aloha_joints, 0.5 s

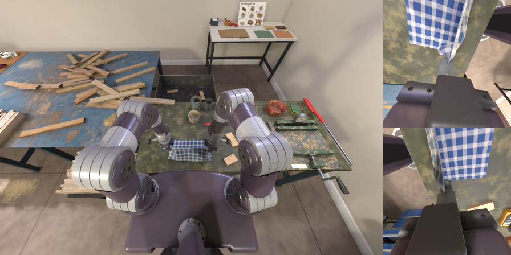R joints -13 25 52 95 4 12 -81, 338 -122 912, -7 0 -100, 100 2 -7, 4. L joints -7 11 75 79 1 19 -83, 343 154 912, -6 0 -100, -100 -1 6, 2. Torso joints 831. Base. Head 0 57. Camera 12 0 1693, 54 0 -84, 0 -100 0
[-0.117, 0.197, 1.303, 1.370, 0.017, 0.332, -1.456, 0.02, -0.227, 0.445, 0.903, 1.661, 0.062, 0.205, -1.420, 0.04, 0.831, 0.000, 0.000, 0.000, 0.000, 1.000]

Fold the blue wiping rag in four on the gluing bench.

[-0.090, 0.516, 1.123, 1.093, 0.041, 0.583, -1.504, 0.01, -0.177, 0.693, 0.761, 1.394, 0.062, 0.474, -1.469, 0.00, 0.831, 0.000, 0.000, 0.000, 0.000, 1.000]
